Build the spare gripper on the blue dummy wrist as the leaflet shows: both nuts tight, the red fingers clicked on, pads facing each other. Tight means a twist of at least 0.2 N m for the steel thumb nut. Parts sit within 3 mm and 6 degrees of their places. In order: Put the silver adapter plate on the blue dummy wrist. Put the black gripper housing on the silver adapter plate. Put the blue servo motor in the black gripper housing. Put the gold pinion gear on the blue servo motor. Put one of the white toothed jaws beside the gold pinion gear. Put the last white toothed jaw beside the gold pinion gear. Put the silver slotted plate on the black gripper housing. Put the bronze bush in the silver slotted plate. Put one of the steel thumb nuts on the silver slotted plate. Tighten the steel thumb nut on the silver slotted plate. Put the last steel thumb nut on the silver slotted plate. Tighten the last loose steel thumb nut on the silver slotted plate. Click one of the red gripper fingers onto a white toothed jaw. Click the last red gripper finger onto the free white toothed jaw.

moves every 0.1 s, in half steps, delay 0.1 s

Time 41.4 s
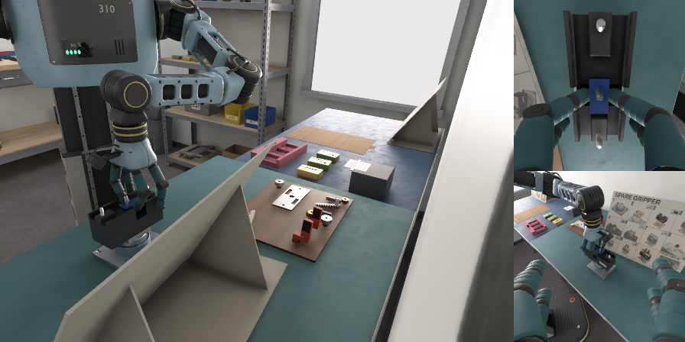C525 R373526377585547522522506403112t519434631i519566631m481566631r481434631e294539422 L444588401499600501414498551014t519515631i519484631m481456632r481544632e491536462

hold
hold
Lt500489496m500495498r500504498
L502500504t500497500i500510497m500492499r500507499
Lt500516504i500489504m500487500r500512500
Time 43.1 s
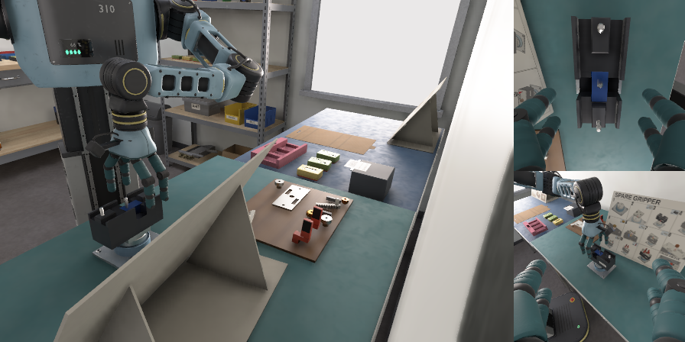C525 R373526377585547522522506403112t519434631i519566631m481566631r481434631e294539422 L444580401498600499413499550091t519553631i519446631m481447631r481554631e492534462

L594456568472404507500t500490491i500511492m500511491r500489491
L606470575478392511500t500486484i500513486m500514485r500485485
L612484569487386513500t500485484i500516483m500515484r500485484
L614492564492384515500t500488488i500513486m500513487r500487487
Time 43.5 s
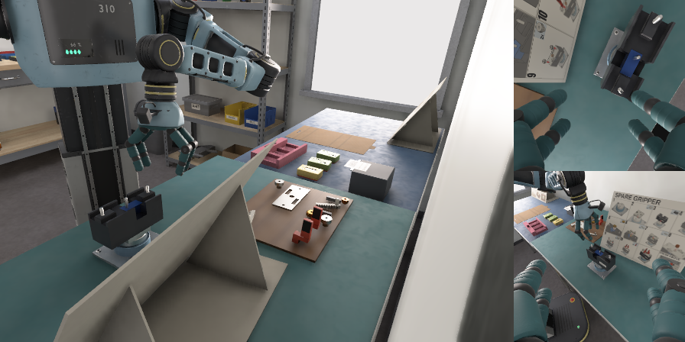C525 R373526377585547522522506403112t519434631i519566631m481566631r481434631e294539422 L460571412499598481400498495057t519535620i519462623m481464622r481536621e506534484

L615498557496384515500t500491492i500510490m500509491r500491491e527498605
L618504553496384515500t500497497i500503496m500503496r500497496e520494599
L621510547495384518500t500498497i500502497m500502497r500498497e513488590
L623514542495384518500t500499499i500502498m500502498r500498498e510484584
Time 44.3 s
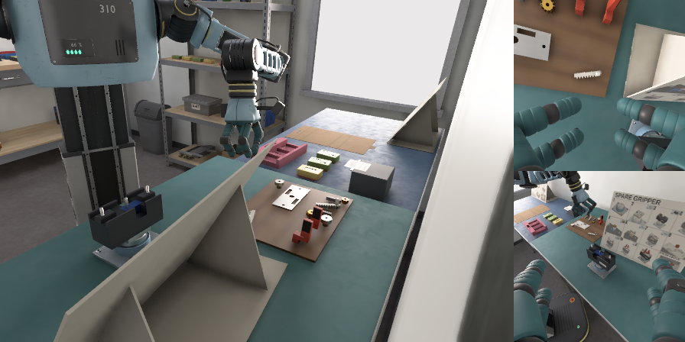C525 R373526377585547522522506403112t519434631i519566631m481566631r481434631e294539422 L499573426505598478480480404030t519523609i519477609m481477609r481523609e511531512

L629548512494390529500i500499500
L626558507495394536500
L613568502495408540500
L594576500499424543500
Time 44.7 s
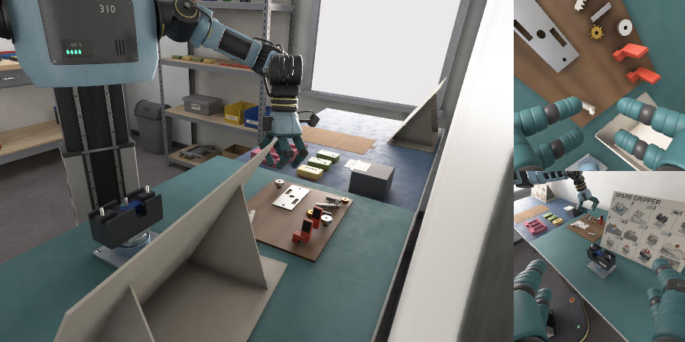C525 R373526377585547522522506403112t519434631i519566631m481566631r481434631e294539422 L524583428500597478554481418031t519524609i519477609m481476609r481524609e510533515

L568578498499446538500
L546574498500464531500
L526564498500480522500
L511550499500490513500
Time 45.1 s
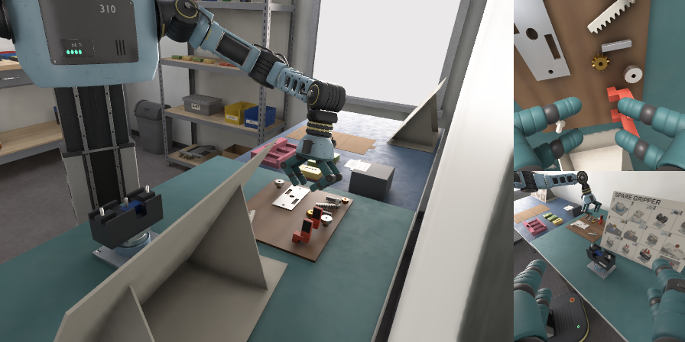C525 R373526377585547522522506403112t519434631i519566631m481566631r481434631e294539422 L535594427486596476579496439031t519524609i519476609m481476609r481524609e509537509

L503532501
hold
hold
hold
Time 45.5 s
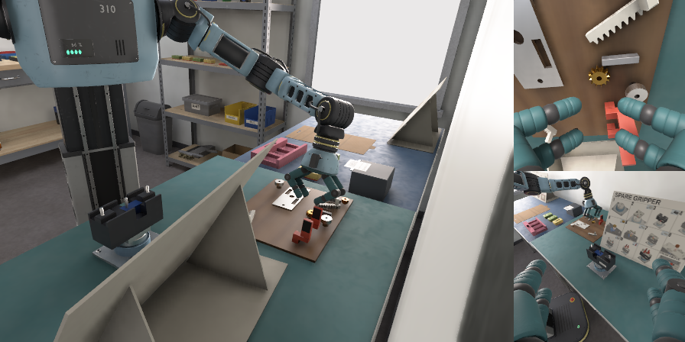C525 R373526377585547522522506403112t519434631i519566631m481566631r481434631e294539422 L537601427481595475582501442031t519524609i519476609m481476609r481524609e508539506

hold
hold
L500498500
L499498498
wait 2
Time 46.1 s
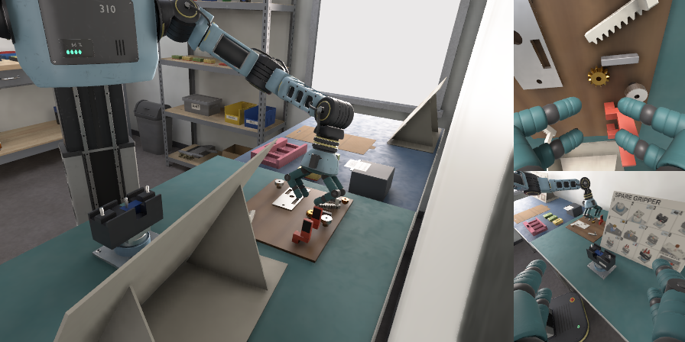C525 R373526377585547522522506403112t519434631i519566631m481566631r481434631e294539422 L537601427481595475581501442031t519524609i519476609m481476609r481524609e507539506

hold
L497516504499504498500
L496534504499508498500
L496546504499508498500
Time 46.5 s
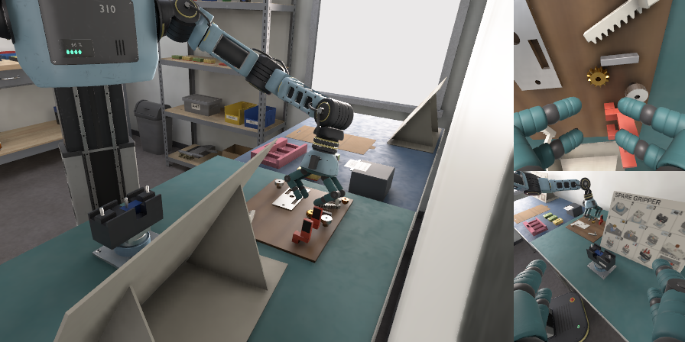C525 R373526377585547522522506403112t519434631i519566631m481566631r481434631e294539422 L536603427482595475581500441031t519524609i519476609m481476609r481524609e507539505

L496546502
L496540502
L497532504
L499518503
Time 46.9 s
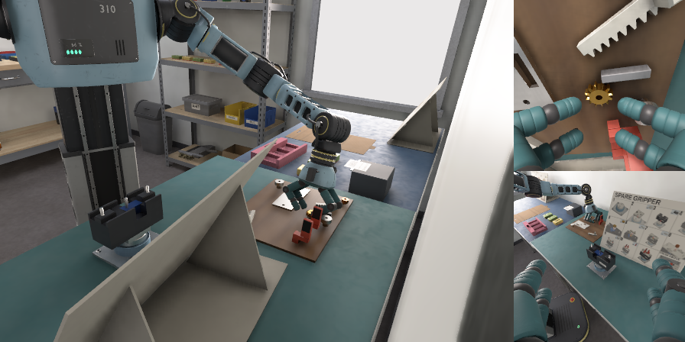C525 R373526377585547522522506403112t519434631i519566631m481566631r481434631e294539422 L536610427481595475579500439031t519524609i519476609m481476609r481524609e506541504

L499508503
hold
hold
hold
hold
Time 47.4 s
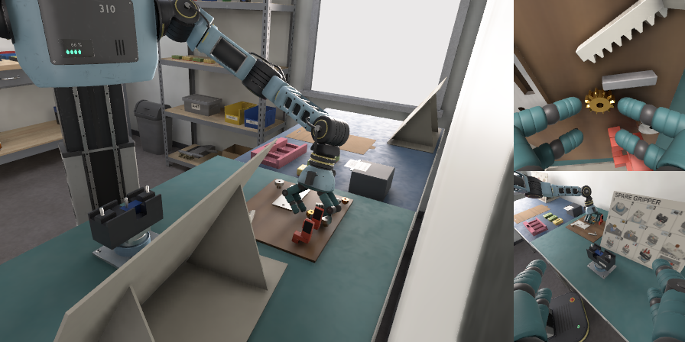C525 R373526377585547522522506403112t519434631i519566631m481566631r481434631e294539422 L536612427482595475579500439031t519524609i519476609m481476609r481524609e505542503

hold
hold
Li500499501
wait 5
Lt500495500i500504500m500505500r500495500
Li500505500
Lt500495500m500505500r500495500
Lt500495500i500505500m500505500r500495500
Lt500501500i500500501m500505500r500495500
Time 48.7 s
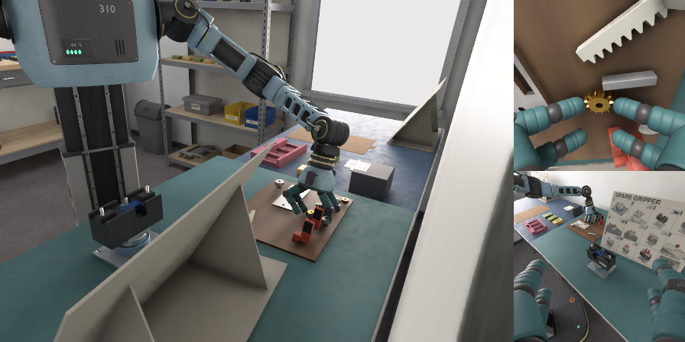C525 R373526377585547522522506403112t519434631i519566631m481566631r481434631e294539422 L536612427482595476579500439023t519519609i519480609m481480609r481520609e505542503

Lt500501500i500499500m500505500r500495500
Lm500505500r500495500
Lm500505500r500495500
Li500501500m500501500r500499500
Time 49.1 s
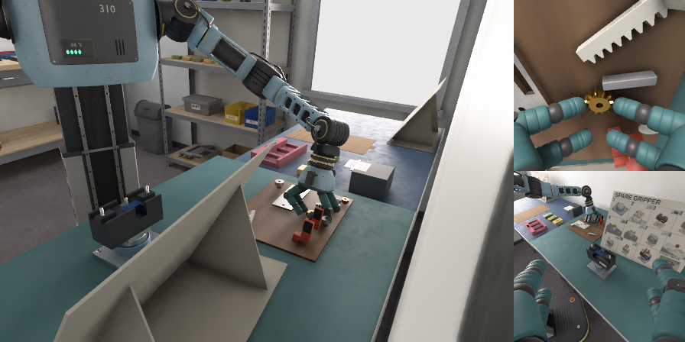C525 R373526377585547522522506403112t519434631i519566631m481566631r481434631e294539422 L536612427481595476579500439023t519520609i519480609m481486609r481514609e505542503

Lt500495497i500508496m500506495r500494495
Lt500490493i500516490m500512489r500488489
Lt500487490i500519485m500516485r500484485
Lt500489492i500517487m500512490r500489490
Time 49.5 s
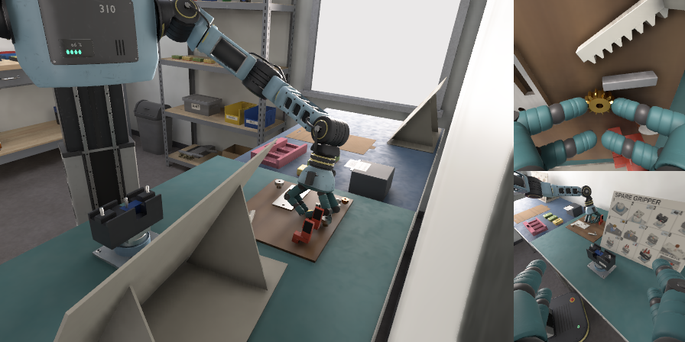C525 R373526377585547522522506403112t519434631i519566631m481566631r481434631e294539422 L536612427481595475579500439018t519517607i519483607m481492605r481508605e505542503

Lt500488493i500517489m500510493r500490494
hold
hold
Lm500510492r500490492
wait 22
L498484501
L498464501
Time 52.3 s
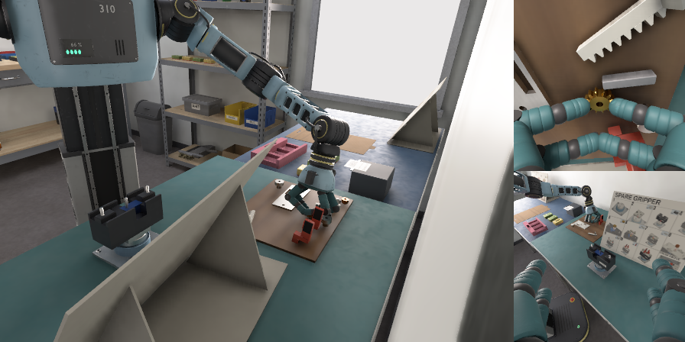C525 R373526377585547522522506403112t519434631i519566631m481566631r481434631e294539422 L536612427482595476579500439016t519516607i519484607m481495604r481505604e505542503

L493434499499502498500t500490493i500516488m500509493r500491493
L483412497499506494500t500493496i500513490m500506496r500495496
L462390492500512487500t500496498i500510493m500503499r500498499
L441380485502518481500t500494497i500512491m500505497r500496497
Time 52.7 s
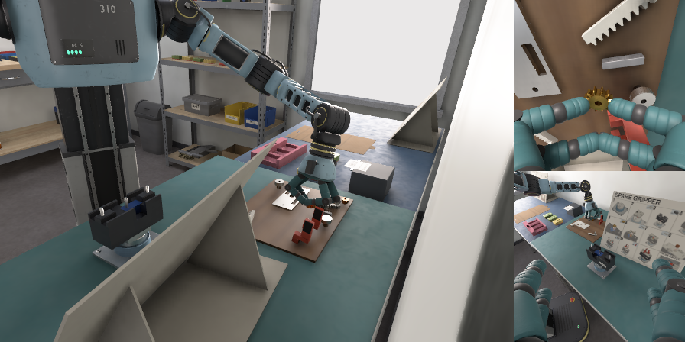C525 R373526377585547522522506403112t519434631i519566631m481566631r481434631e294539422 L535603426483595475578498438015t519515607i519483609m481495604r481505604e507539506

L414382475501526479500t500493496i500514489m500507495r500494495
L396390469501532479500t500491495i500515488m500508493r500492494
L375406464503540483500t500490493i500517486m500510492r500490492
L367418461502544486500t500489492i500518484m500511490r500489491
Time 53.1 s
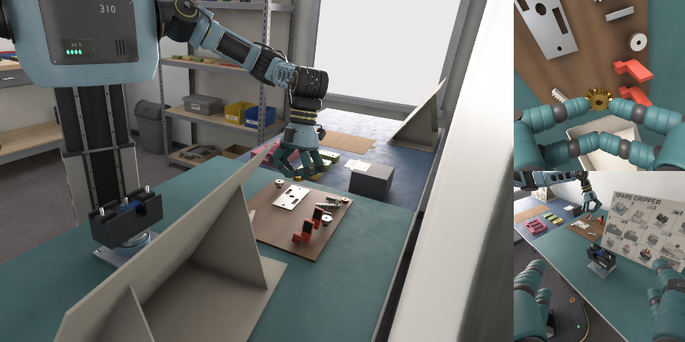C525 R373526377585547522522506403112t519434631i519566631m481566631r481434631e294539422 L520581422493597478567488426015t519516608i519484609m481495605r481505605e510534509

L359434458502548490500
L354446456501550493500t500487492i500520484m500512490r500488491
L348460455501552497500e481520411
L346470455502552499500e473522404
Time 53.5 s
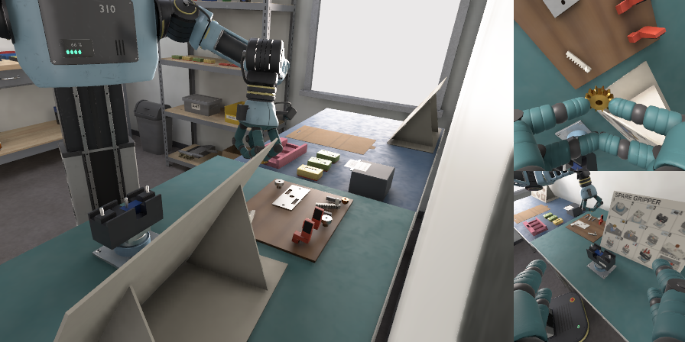C525 R373526377585547522522506403112t519434631i519566631m481566631r481434631e294539422 L499571416494598480546485413015t519516608i519484609m481495605r481505605e510534501

L345480454503552501500
L345488454502554504500
L348498455504554509500
L351508455508554512500t500488492i500519484m500511491r500489491
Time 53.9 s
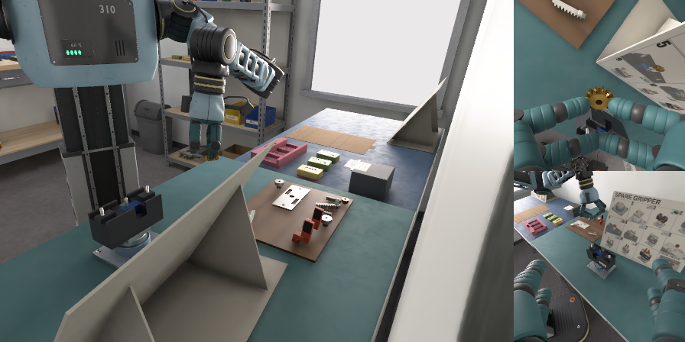C525 R373526377585547522522506403112t519434631i519566631m481566631r481434631e294540422 L472567407489598485517487402015t519515609i519484609m481495605r481505605e504538484

L362520459510550515500
L374530462512544516500
L397540468512536516500
L419546475514530515500t500489492i500518485r500490492
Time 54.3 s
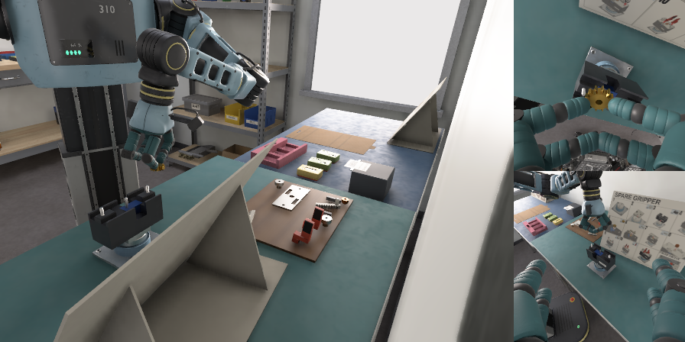C525 R373526377585547522522506403112t519434631i519566631m481566631r481434631e294540422 L447570400478598496487493401015t519515609i519484609m481495605r481505605e493539467

L448548485511520513500
L470544493507512510500
L486532498
hold
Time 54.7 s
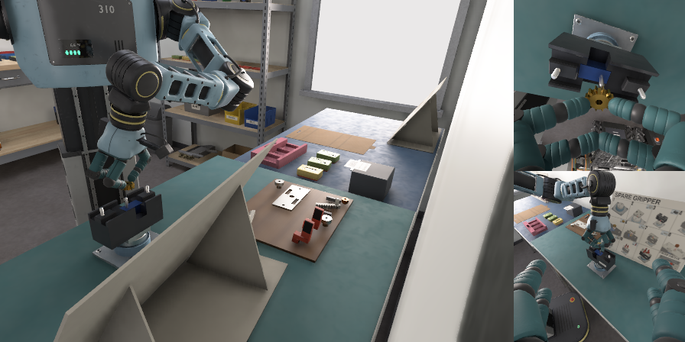C525 R373526377585547522522506403112t519434631i519566631m481566631r481434631e294540422 L436578396471595508473500404015t519516609i519484609m481495605r481505605e485540460

Lt500490493i500516486m500509493r500491493
Lt500493496i500512491m500505497r500495497
Lt500495498i500510493m500503499r500498499
Lm500503498
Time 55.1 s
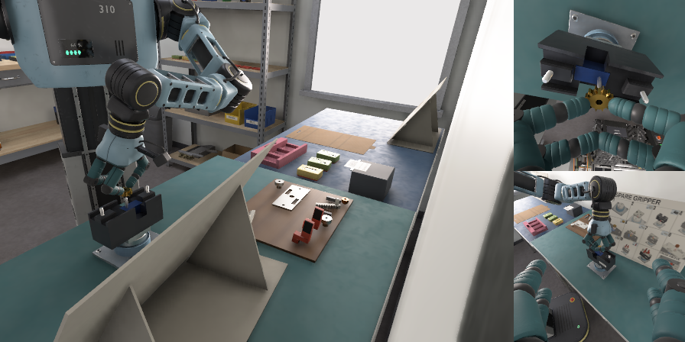C525 R373526377585547522522506403112t519434631i519566631m481566631r481434631e294540422 L435580396470595508473499404015t519516609i519484609m481495606r481505606e484541460

Li500509493
L502498504i500509494
L503498505
hold
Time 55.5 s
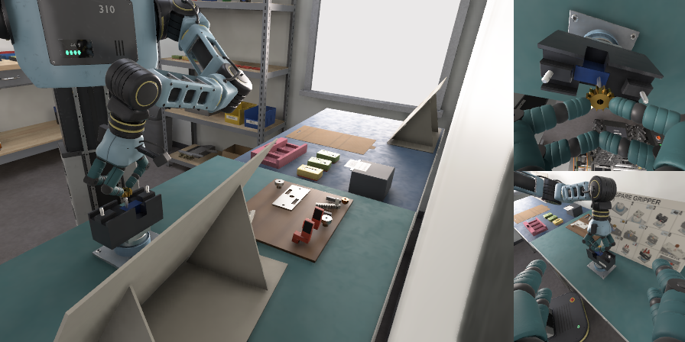C525 R373526377585547522522506403112t519434631i519566631m481566631r481434631e294540422 L435580396470595508473499404015t519516610i519485608m481494607r481506606e485541460

hold
hold
L499504503496500491500
L499508503489500483500
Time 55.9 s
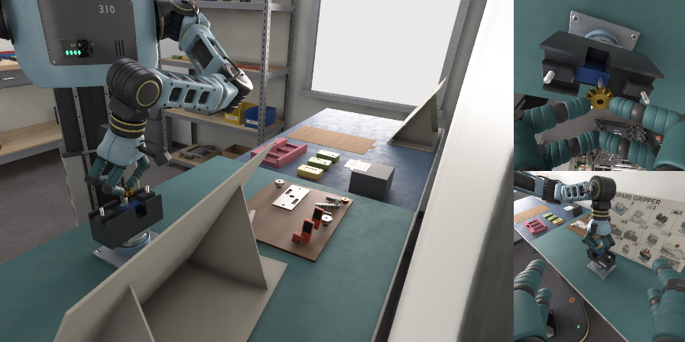C525 R373526377585547522522506403112t519434631i519566631m481566631r481434631e294540422 L435580397470595508473499404015t519516610i519485608m481494607r481506606e485541460

L497510504e496506502
L499510503494500492500
L499510503t500494496i500508495m500503498
L501508502
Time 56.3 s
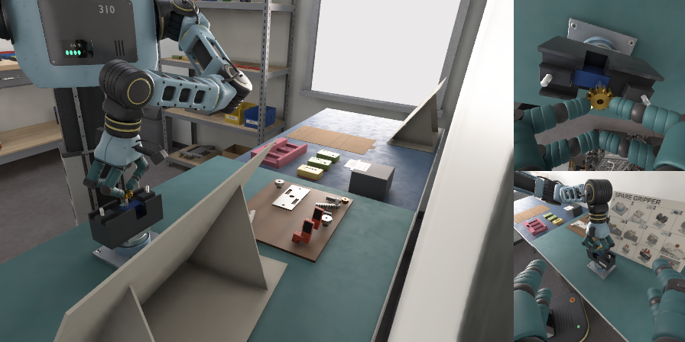C525 R373526377585547522522506403112t519434631i519566631m481566631r481434631e294540422 L435582396478597503473497404015t519516610i519485608m481494607r481506606e485542460

L501506502
L502506504
L500508504
L500510504
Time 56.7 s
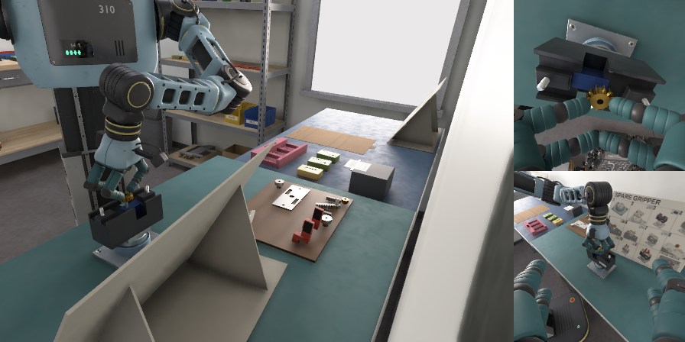C525 R373526377585547522522506403112t519434631i519566631m481566631r481434631e294540422 L435583396478597503473497404015t519516610i519485609m481494607r481506606e484542461

L501512502
L501512502
L501512502
L500512504
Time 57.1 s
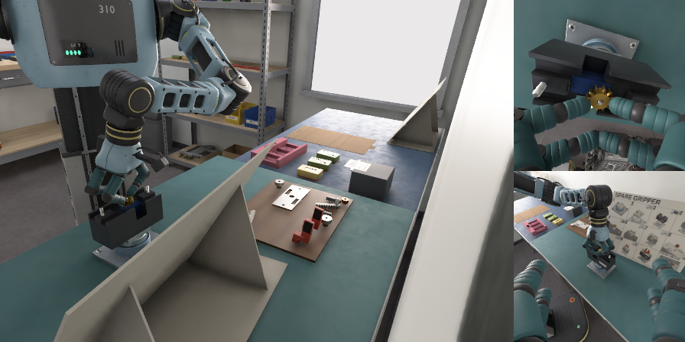C525 R373526377585547522522506403112t519434631i519566631m481566631r481434631e294540422 L435585396478597503472497404015t519516610i519485609m481494607r481506606e484543461

L500512504
L502510504
L501508502
hold
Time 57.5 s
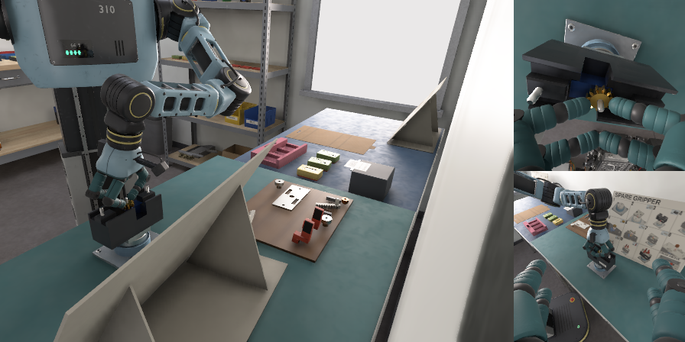C525 R373526377585547522522506403112t519434631i519566631m481566631r481434631e294540422 L435588396478597503472497404015t519516610i519485609m481494607r481506606e484543462

hold
Lt500495497i500506496
Lt500498499i500502499m500501499r500499499
Lt500501500i500499500m500499500r500501500
Lt500504500i500497500m500497500r500503500
Lt500506500i500494500m500495500r500505500
Lt500510500i500490501m500486501r500514501
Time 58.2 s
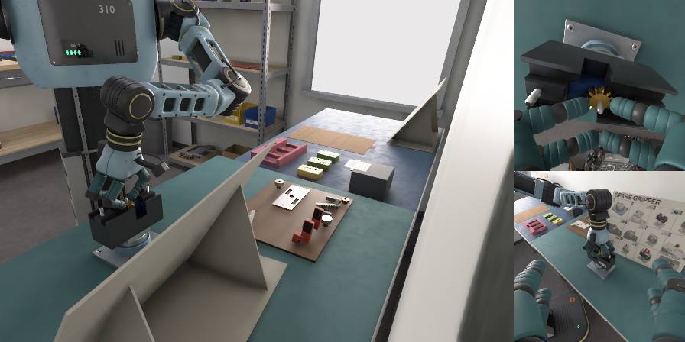C525 R373526377585547522522506403112t519434631i519566631m481566631r481434631e294540422 L435588396478597503473497404019t519518609i519483608m481492607r481508607e484543461

Lt500506500m500486502r500514502
Lt500501500i500497501
Li500501500
hold
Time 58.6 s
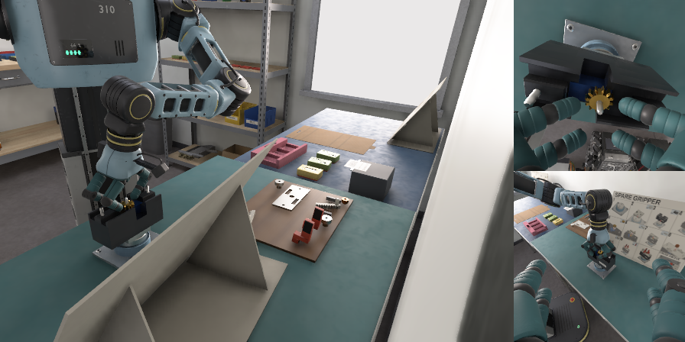C525 R373526377585547522522506403112t519434631i519566631m481566631r481434631e294540422 L435588396478597503473497404032t519524609i519476609m481479609r481521608e484544462

hold
L502480504t500495500i500505500m500504500r500496501
L504464504497500499500t500497500i500503500m500502500r500498501
L522454514488506493500t500496497i500506497m500506497r500494497
L545456524478512486500t500498500i500502500m500502500r500498500
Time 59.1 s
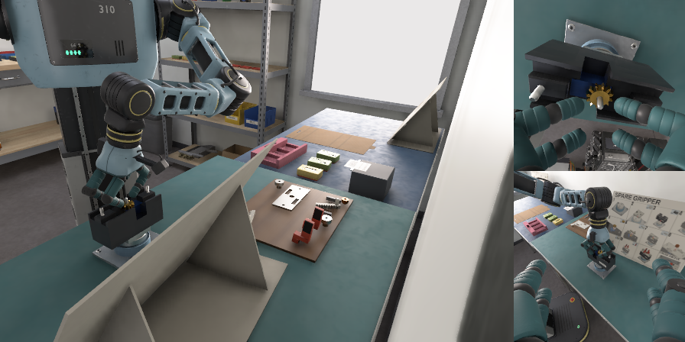C525 R373526377585547522522506403112t519434631i519566631m481566631r481434631e294540422 L435585396478597503473496404024t519520609i519479609m481480609r481520609e484543461

L580468541471524478500t500496498i500505497m500505497r500495497
L611480552471532477500t500501501i500499501m500499501r500501501
L632492560476538474500t500500501i500500501m500499501r500501501
L640496562485542474500
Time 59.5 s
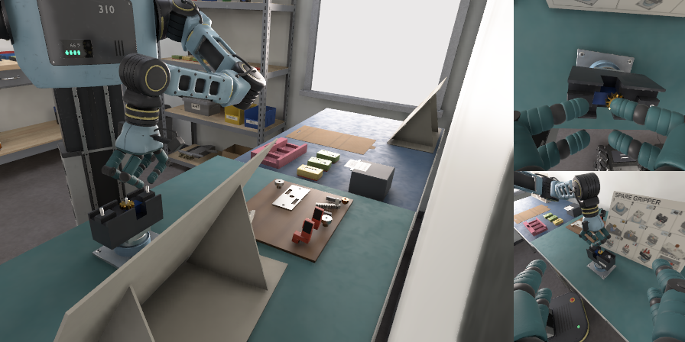C525 R373526377585547522522506403112t519434631i519566631m481566631r481434631e294540422 L447579401488599489461485409018t519517608i519483607m481483607r481517607e495540470

L643500563492544475500
L645502562497546475500
L645504564500544478500
L645506564503544479500
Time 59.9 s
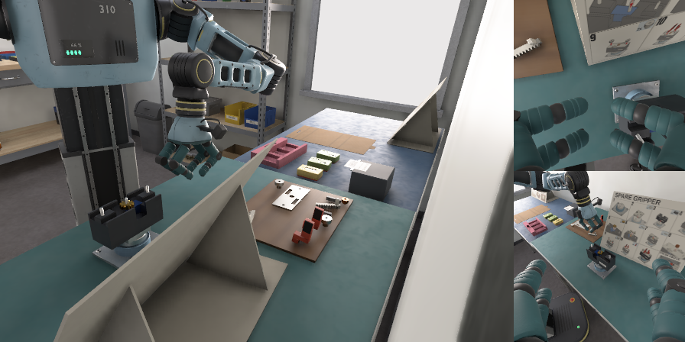C525 R373526377585547522522506403112t519434631i519566631m481566631r481434631e294540422 L472579411499599483437486424019t519518609i519482609m481482609r481518609e508534488

L645508564505544479500
L645510564508544480500
L645512562509544482500
L645514562511544481500
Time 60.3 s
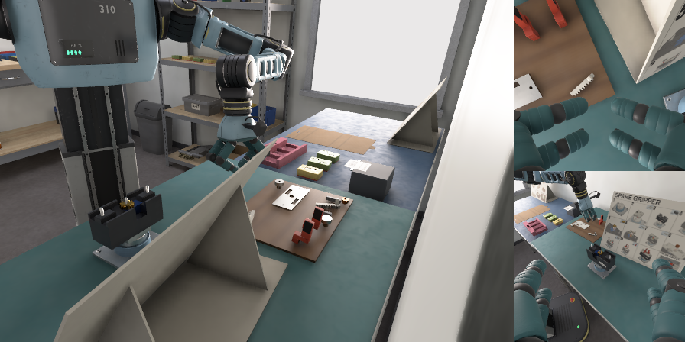C525 R373526377585547522522506403112t519434631i519566631m481566631r481434631e294540422 L497581422506599484418496443019t519518609i519482609m481482609r481518609e513527505

L645516562513544485500
L645520562513544487500
L644524561515544490500
L638530559517542494500
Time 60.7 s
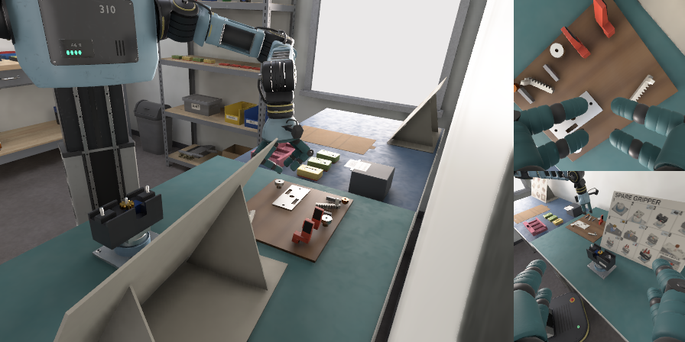C525 R373526377585547522522506403112t519434631i519566631m481566631r481434631e294540422 L526584433512599489405508470019t519518609i519482609m481482609r481518609e514521516

L629536554521540501500
L616540550522536505500
L596544540521530512500
L575546530521524514500
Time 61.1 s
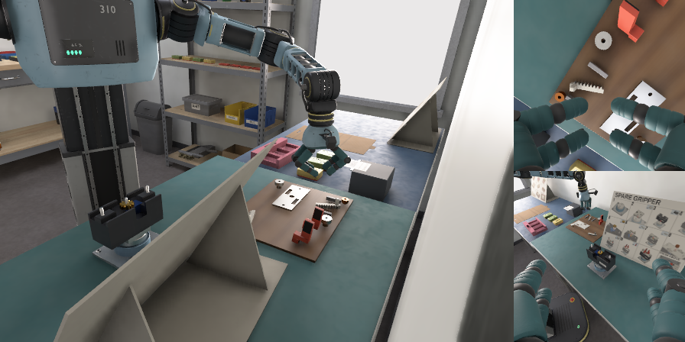C525 R373526377585547522522506403112t519434631i519566631m481566631r481434631e294540422 L549591443509600499401509494019t519518609i519482609m481482609r481518609e514522511

L550546520516516514500
L529544513512510510500
L510530506
L502514504
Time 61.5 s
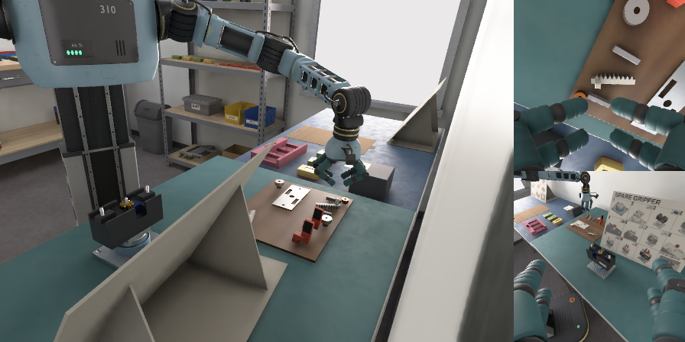C525 R373526377585547522522506403112t519434631i519566631m481566631r481434631e294540422 L557598446501600507400500504019t519518609i519482609m481482609r481518609e514525503

L498502501502500499500
L498500501
hold
hold
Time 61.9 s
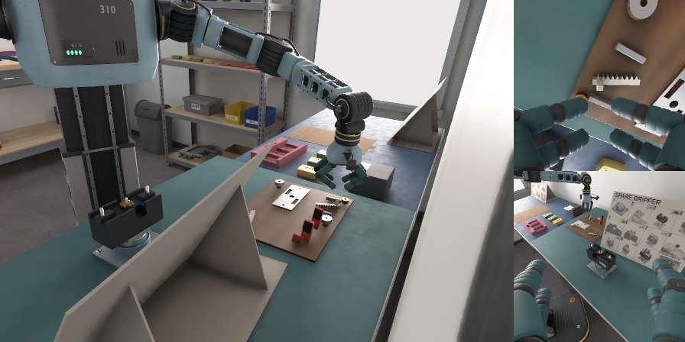C525 R373526377585547522522506403112t519434631i519566631m481566631r481434631e294540422 L558600447500600509400500504019t519518609i519482609m481482609r481518609e513526502

L498516501
L496532502
L496542502
L496542502
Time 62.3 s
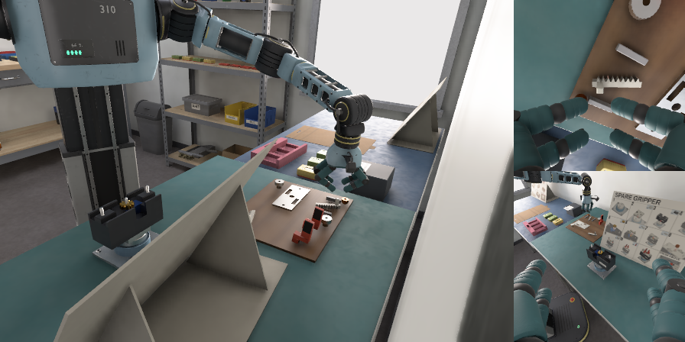C525 R373526377585547522522506403112t519434631i519566631m481566631r481434631e294540422 L557602446500600509400500504019t519518609i519482609m481482609r481518609e513527501

L497538504
L499530503
L499518503
hold
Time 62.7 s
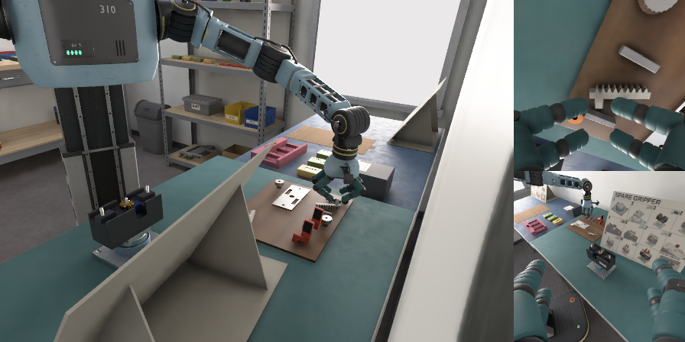C525 R373526377585547522522506403112t519434631i519566631m481566631r481434631e294540422 L557609447500600509400500504019t519518609i519482609m481482609r481518609e512530498

hold
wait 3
L498498501
L497498499
hold
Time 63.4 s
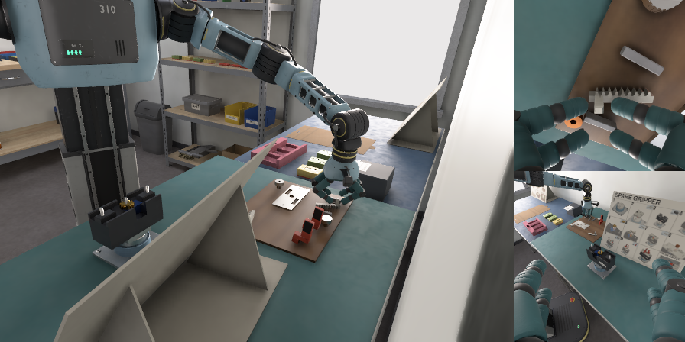C525 R373526377585547522522506403112t519434631i519566631m481566631r481434631e294540422 L557610447500600509400500504019t519518609i519482609m481482609r481518609e512530498

hold
hold
Lt500495500i500505500m500504500r500495500
hold
Lt500495500m500505500
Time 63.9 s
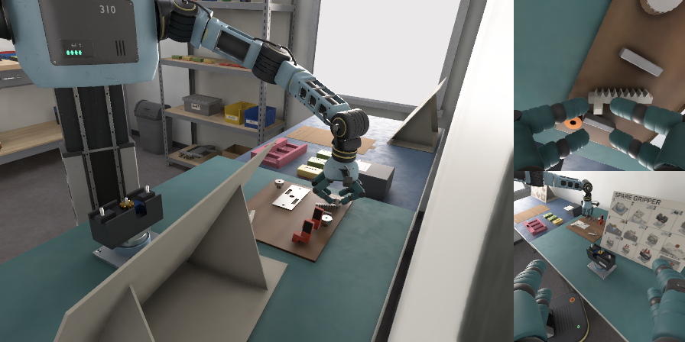C525 R373526377585547522522506403112t519434631i519566631m481566631r481434631e294540422 L557610446500600509400500504015t519516609i519484609m481483609r481516609e512530498

Lt500495500i500505500m500505500r500495500
Lt500495500i500505501m500504501r500495501
Lt500495500m500504501
Lt500500499i500499500m500505500r500495500
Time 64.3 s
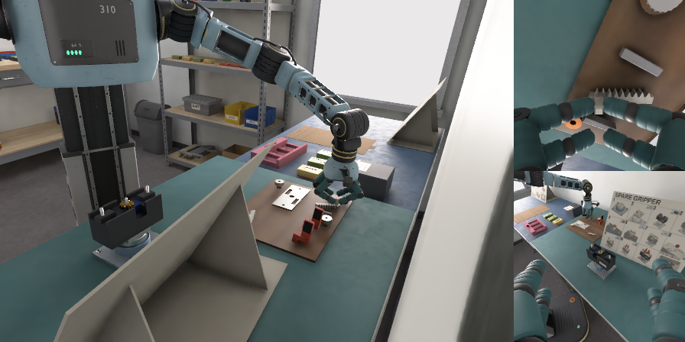C525 R373526377585547522522506403112t519434631i519566631m481566631r481434631e294540422 L557610446500600509400500504005t519510610i519489609m481488609r481511609e512530498

Lt500501499i500499499m500505500r500495500
Lm500505500r500495500
Lt500498499i500503498m500501499r500499498
Lt500495498i500507496m500504496r500496496
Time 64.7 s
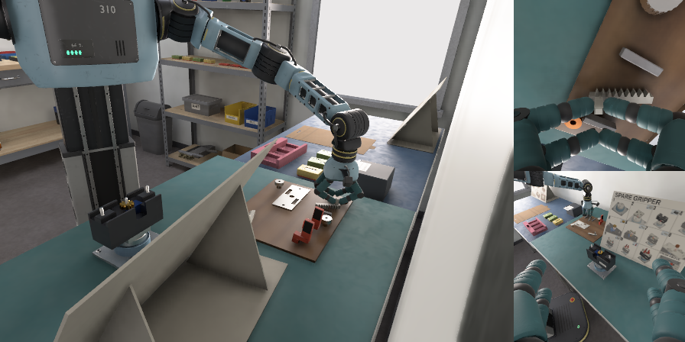C525 R373526377585547522522506403112t519434631i519566631m481566631r481434631e294540422 L557610446500600509400500504006t519511609i519488609m481493610r481506610e512530498

Lt500493496i500510494m500507493r500493493
Lt500494496i500510494
Lt500494496m500507495r500493495
Lr500493495
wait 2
L498482501
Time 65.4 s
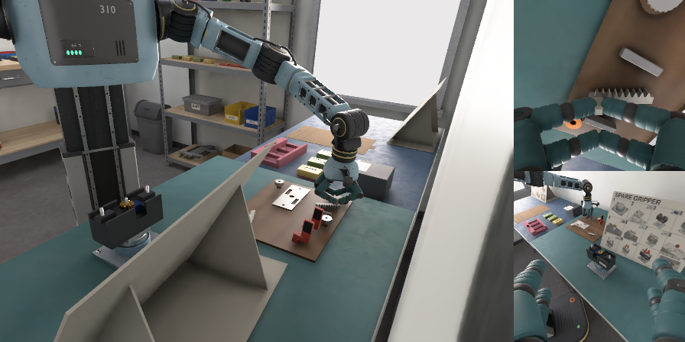C525 R373526377585547522522506403112t519434631i519566631m481566631r481434631e294540422 L557610446500600509400500504002t519509608i519490609m481494607r481505607e512530498

L496464502499500498500
L490440498498498496500
L478424495496496496500
L454412487492490493500
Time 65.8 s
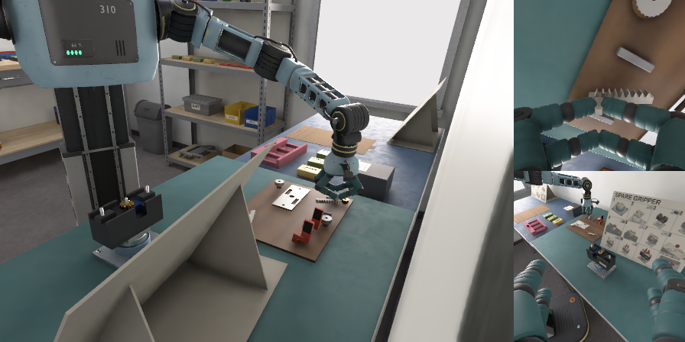C525 R373526377585547522522506403112t519434631i519566631m481566631r481434631e294540422 L556604446502600508400501504002t519509608i519490609m481494607r481505607e513527503

L429406479489484492500
L404410469487476491500
L387418465486472494500
L375432459487468495500
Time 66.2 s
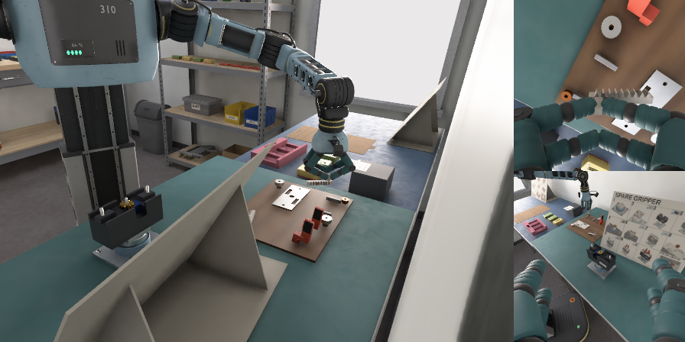C525 R373526377585547522522506403112t519434631i519566631m481566631r481434631e294540422 L546590442507600503400507496002t519509608i519490609m481494607r481505607e514522511

L367444456488468499500
L363454454488466504500
L361460453489466505500
L358468452491464509500
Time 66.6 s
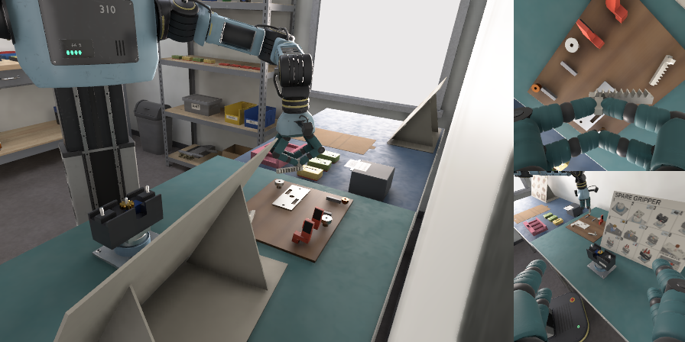C525 R373526377585547522522506403112t519434631i519566631m481566631r481434631e294540422 L522578434509599496404508474002t519509608i519490609m481494607r481505607e515521512

L358472452493464508500
L358478452494464510500
L358482452495466512500
L358486452495466513500
